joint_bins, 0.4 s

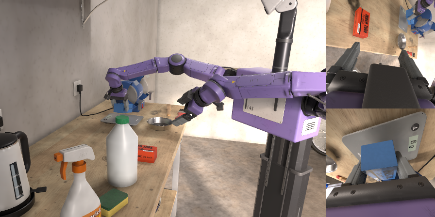R joints 120 58 25 48 77 103 -93, 447 -695 97, -30 -22 -93, 62 -78 -2, 63. L joints 118 27 69 101 -30 -33 21, 489 -105 241, 9 -80 -59, -61 -51 60, 94. Torso joints 789. Camera 1122 706 547, -55 -79 -28, -83 56 4

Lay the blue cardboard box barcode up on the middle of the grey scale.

124 126 129 123 129 127 125 160 128 128 128 128 128 128 128 254 128
